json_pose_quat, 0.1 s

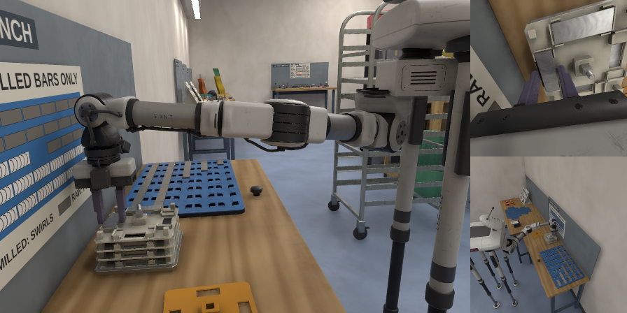R 837 320 89, -1 -1 -100, -97 -24 1, 32. Base. Camera 462 926 377, 17 -95 -24, -99 -17 -3
{"arm": {"position": [0.837, 0.320, 0.089], "rotation": [0.004, 0.788, -0.615, -0.001], "gripper": 0.032}, "base": [0.000, 0.000, 0.000]}

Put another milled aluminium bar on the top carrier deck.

{"arm": {"position": [0.836, 0.305, 0.104]}}
